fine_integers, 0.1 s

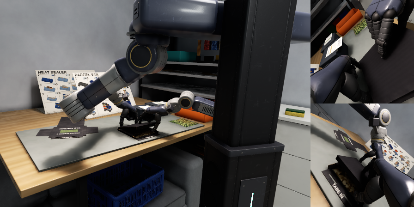R 407 112 45, 24 28 -93, 60 71 37, 36, tips 15 14 124, 14 87 125, 6 44 74, -10 40 66, -21 39 60. L 510 181 24, -1 1 -100, -41 91 1, 48, tips 13 -4 125, 14 -90 125, 6 -44 73, -10 -41 65, -22 -39 59. Base. Camera -548 382 363, 93 -30 -20, -30 -95 4
40715,11211,4486,10220,27791,5326,3645,1508,1407,12421,1422,8731,12495,583,4374,7442,-963,4024,6603,-2140,3945,5957,51026,18112,2361,6535,-30702,-195,4831,1350,-358,12450,1402,-9007,12542,630,-4370,7336,-992,-4060,6514,-2170,-3905,5901,0,0,0

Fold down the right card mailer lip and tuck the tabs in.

40272,10932,3713,10415,28330,3934,1768,1408,2407,12321,1522,7931,12495,638,4370,7125,-963,4024,6314,-2140,3945,5757,50955,18075,2286,6474,-30685,-203,4893,1522,-363,12459,1541,-9012,12554,633,-4372,7259,-997,-4064,6445,-2148,-3907,5914,-3,1,3
